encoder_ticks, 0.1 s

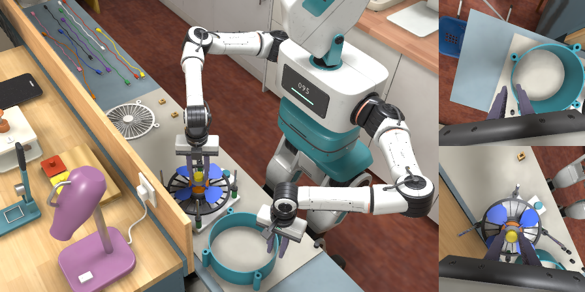R joints 108 16 -110 80 -70 79 6, 507 -65 144, 0 0 -100, -80 60 0, 38. L joints 106 53 -111 101 -82 80 -107, 466 279 106, 0 0 -100, 47 -89 0, 26. Torso joints 342. Base. Camera 1010 739 1272, -41 -56 -72, -81 58 1
3273,2232,802,2960,1248,2951,2119,38,3254,2650,780,3199,1115,2956,836,26,342,0,0,2048

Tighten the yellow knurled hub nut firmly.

3274,2232,799,2967,1242,2946,2126,42,3229,2650,773,3198,1095,2932,838,26,342,0,0,2048
